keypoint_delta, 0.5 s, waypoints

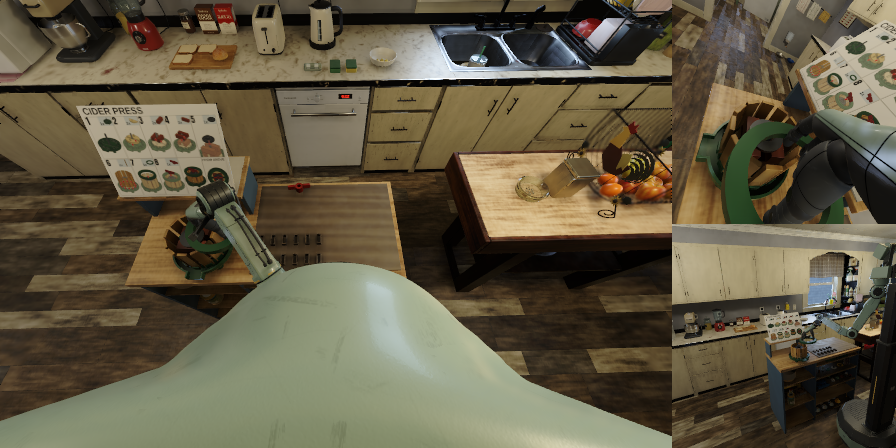R -405 729 393, 1 100 -6, -86 4 51, 53, tips 13 8 150, 29 121 148, 7 40 99, -19 123 145. Base. Camera 1743, 0 87 50, 100 0 0

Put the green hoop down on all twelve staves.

R399506495537499480460499528t502463490i505518494m500500499r494517494 B500500500
